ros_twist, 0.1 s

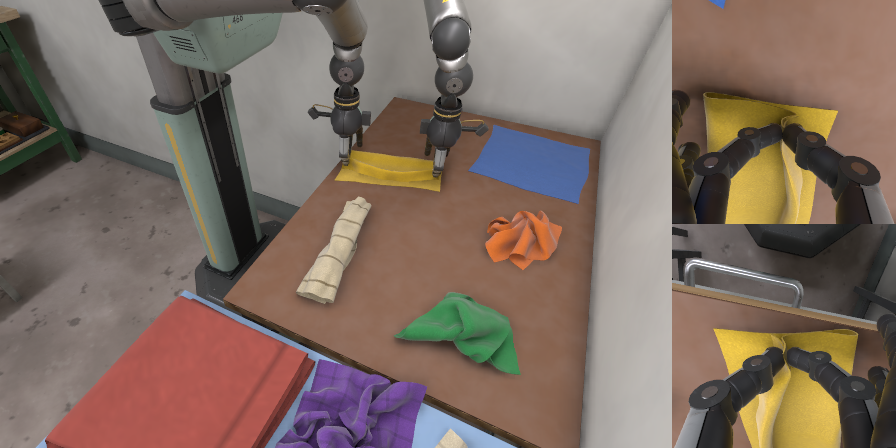R 352 21 831, 1 -1 -100, -28 96 -1, 0, tips 0 -8 145, 23 78 145, 0 9 146, -23 78 145. L 575 72 832, 1 0 -100, 28 -96 0, 0, tips 0 8 145, 23 -78 145, 0 -8 146, -23 -77 145. Base. Camera 725 -750 1429, -34 63 -70, 89 45 -2

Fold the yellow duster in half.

right_twist: {linear: {x: -0.003, y: 0.016, z: -0.031}, angular: {x: 0.00, y: 0.00, z: 0.00}}
right_gripper: {position: 0.000}
right_thumb: {thumb_x: 0.000, thumb_y: 0.000, thumb_z: 0.000}
right_index: {index_x: 0.000, index_y: 0.000, index_z: 0.000}
right_middle: {middle_x: 0.000, middle_y: 0.000, middle_z: 0.000}
right_ring: {ring_x: 0.000, ring_y: 0.000, ring_z: 0.000}
left_twist: {linear: {x: -0.005, y: 0.015, z: -0.032}, angular: {x: 0.00, y: 0.00, z: 0.00}}
left_gripper: {position: 0.000}
left_thumb: {thumb_x: 0.000, thumb_y: 0.000, thumb_z: 0.000}
left_index: {index_x: 0.000, index_y: 0.000, index_z: 0.000}
left_middle: {middle_x: 0.000, middle_y: 0.000, middle_z: 0.000}
left_ring: {ring_x: 0.000, ring_y: 0.000, ring_z: 0.000}
cmd_vel: {linear: {x: 0.000, y: 0.000}, angular: {z: 0.00}}
